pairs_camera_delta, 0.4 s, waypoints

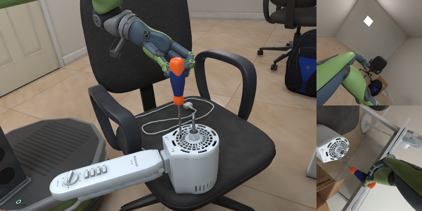R 15 -81 539, 21 64 -74, 96 2 29, 21, tips 27 49 144, 23 87 145, 6 83 146. L -295 -662 1097, 98 21 0, -13 62 -77, 118, tips 15 27 141, 23 -110 144, 6 -110 144. Camera 987, -10 -85 -52

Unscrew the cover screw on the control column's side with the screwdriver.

R: position x=+0 y=-3 z=+9 rotation rx=+1.8 ry=+14.0 rz=+8.2 grip=-15 thumb thumb_x=+1 thumb_y=+35 thumb_z=-13 index index_x=+0 index_y=-22 index_z=-3 middle middle_x=+0 middle_y=-15 middle_z=-4 | L: position x=+0 y=+0 z=+0
